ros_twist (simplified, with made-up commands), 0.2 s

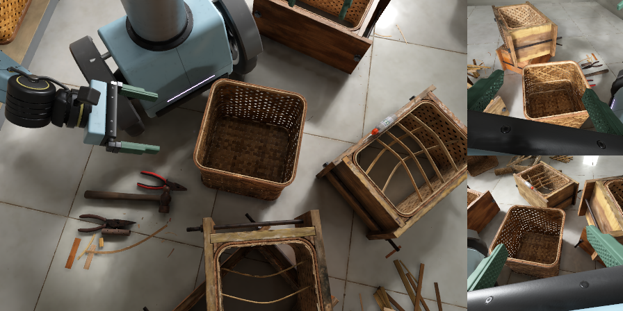R 362 -173 569, 42 73 -54, 89 -44 10, 110. L 312 281 566, 53 -74 -41, -85 -49 -19, 110. Camera 656 -173 1179, -23 16 -96, 54 84 1

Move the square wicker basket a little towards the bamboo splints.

right_twist: {linear: {x: 0.000, y: 0.000, z: 0.000}, angular: {x: 0.00, y: 0.00, z: 0.00}}
right_gripper: {position: 0.110}
left_twist: {linear: {x: 0.000, y: 0.000, z: 0.000}, angular: {x: 0.00, y: 0.00, z: 0.00}}
left_gripper: {position: 0.110}
